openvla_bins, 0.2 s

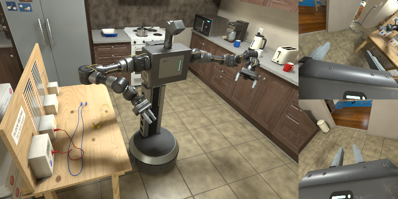R 17 121 1106, 63 77 -12, -62 40 -67, 30. L 678 -112 1333, -49 77 -41, -87 -43 24, 110. Base. Camera 976, 6 -83 -56

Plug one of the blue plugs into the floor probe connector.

128 128 128 128 128 128 69 128 128 128 128 128 128 255 128 128 124
